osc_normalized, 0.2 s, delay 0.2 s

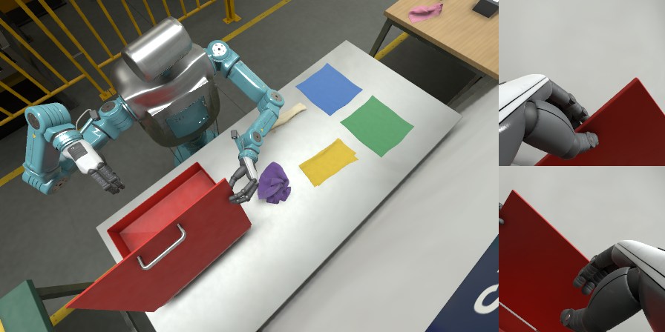R 442 -316 447, 47 2 -88, 88 4 47, 33, tips 15 23 124, 21 70 125, 4 71 126. L 645 -89 368, 16 -99 3, -96 -17 -24, 8, tips 16 -37 124, 21 -60 125, 4 -60 126. Base. Camera 843 -138 1039, -33 21 -92, 62 79 -4

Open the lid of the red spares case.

[0.000, 0.000, 0.000, 0.000, 0.000, 0.000, 0.32, 0.000, 0.000, 0.000, 0.000, 0.000, 0.000, 0.000, 0.000, 0.000, 0.146, 0.004, 0.011, -0.026, 0.133, 0.016, 0.84, 0.002, 0.015, 0.004, 0.000, 0.000, 0.000, 0.000, 0.000, 0.000, 0.000, 0.000, 0.000]
